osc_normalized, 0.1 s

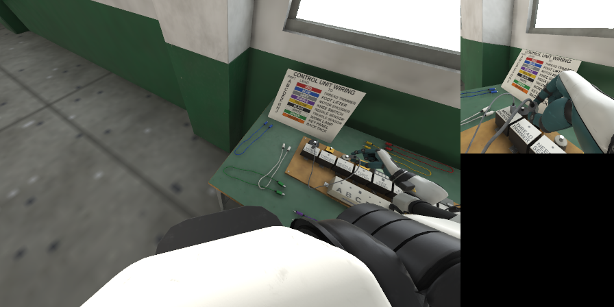R 279 -622 188, 60 41 -69, 80 -27 53, 3, tips 15 35 125, 15 60 126, 7 45 62, -10 44 56, -22 42 51. Base. Head -12 57. Camera 58 -22 762, 52 -11 -84, -21 -98 0

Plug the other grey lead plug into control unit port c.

[-0.054, -0.047, -0.017, 0.072, 0.051, -0.069, 1.00, 0.000, 0.000, 0.000, 0.000, 0.000, 0.000, 0.000, 0.000, 0.000, 0.000, 0.000, 0.000, 0.000, 0.000, 0.000, 0.000, 0.000, 0.000, 0.000, 0.000]
